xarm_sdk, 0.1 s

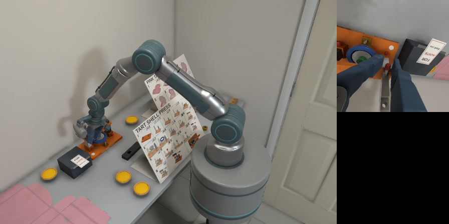R 699 3 110, 29 9 -95, 31 93 18, 24. Base. Camera -8 939 1119, 24 -76 -60, -96 -30 0
arm.set_servo_cartesian([698.7, 3.4, 109.5, 169.5, 13.9, 158.9])
arm.set_gripper_position(224)
base.move(0.0, 0.0, 0.0)

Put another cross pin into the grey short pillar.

arm.set_servo_cartesian([686.2, 7.6, 110.2, 169.5, 14.0, 158.9])
